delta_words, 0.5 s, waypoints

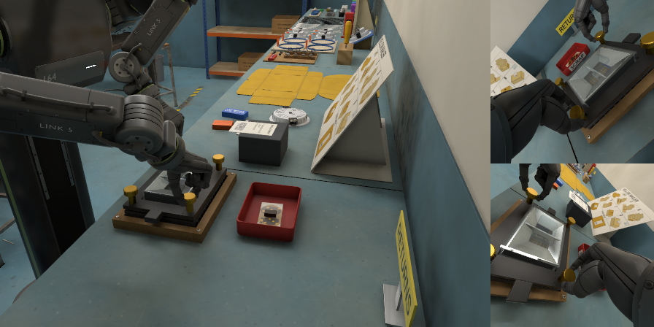R -107 395 607, -1 100 -1, 61 2 79, 11, tips 12 23 104, 12 56 106, 5 38 52, -9 36 47, -18 35 42. L -178 395 806, 0 100 1, -93 0 37, 11, tips 13 -22 105, 13 -54 106, 6 -38 53, -9 -36 47, -18 -35 43. Base. Camera 473, 0 47 88, 100 1 0

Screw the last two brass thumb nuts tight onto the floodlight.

R left 1 away 1 tipaway 1 cw 47 tipright 1 close 11t501514496i502483495m500500501r500499500l500500500 L away 1 cw 47 close 11t503484495i502516495m500500500r500500500l500500500 B500500500
